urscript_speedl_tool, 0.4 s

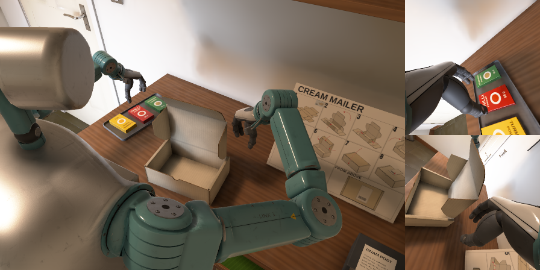R 106 654 692, 0 100 0, -48 0 88, 45, tips 15 17 124, 21 77 126, 4 77 125. L -294 735 1058, 0 100 0, -47 0 -88, 73, tips 15 -3 124, 21 -90 126, 4 -90 125. Base. Camera 847, -2 68 74, 100 3 0

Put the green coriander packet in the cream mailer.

speedl(in_tool([-0.015, 0.005, 0.000, 0.00, 0.00, -0.09]), a=5) # right
rq_move(137) # right
set_thumb([0.000, 0.000, 0.000]) # right
set_index([0.000, 0.000, 0.000]) # right
set_middle([0.000, 0.000, 0.000]) # right
speedl(in_tool([0.000, 0.000, 0.000, 0.00, 0.00, 0.00]), a=5) # left
rq_move(61) # left
set_thumb([0.000, 0.000, 0.000]) # left
set_index([0.000, 0.000, 0.000]) # left
set_middle([0.000, 0.000, 0.000]) # left
set_base([-0.001, 0.049, -0.089])
